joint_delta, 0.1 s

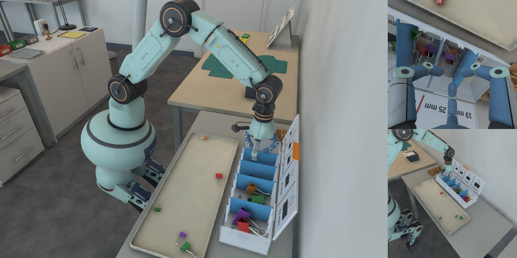R joints 15 24 91 4 53 -94, 496 -131 86, 1 0 -100, 21 98 0, 34, tips 0 -26 133, 21 12 132, -21 12 133. Torso joints 161. Base. Camera 443 -885 714, -19 79 -59, 97 23 0

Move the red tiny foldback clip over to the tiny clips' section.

R500500500500500500501t500501500i501501500m498501500 B500500500
